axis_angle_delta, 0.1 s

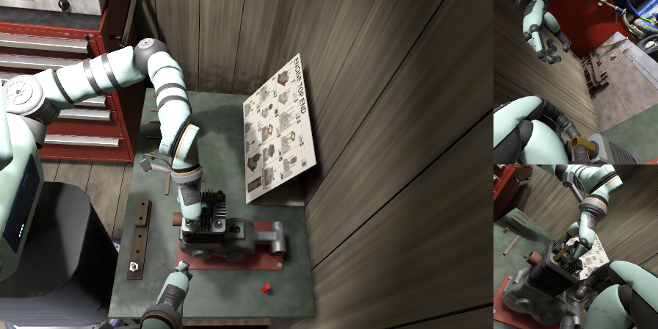R 475 -185 1081, 8 20 -98, 36 91 21, 14, tips 14 20 91, 14 58 92, 6 36 62. L 488 -34 1045, 2 -3 -100, -34 94 -4, 3, tips 15 -27 90, 15 -49 92, 5 -37 55. Base. Camera 512 -331 1797, 12 51 -85, 99 -2 13

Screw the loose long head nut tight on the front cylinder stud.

right position: 0.0 0.0 0.0; rotation: -0.83 0.47 0.28 0.1; gripper: 1.4; thumb: 0.0 0.0 0.0; index: 0.0 0.0 0.0; middle: 0.0 0.0 0.0
left position: 0.0 -0.1 0.0; rotation: -0.02 0.01 -1.00 29.5; gripper: 0.0; thumb: 0.0 -0.8 -0.4; index: 0.2 0.9 -0.5; middle: 0.1 0.0 -0.1
base: 0.0 0.0 0.0
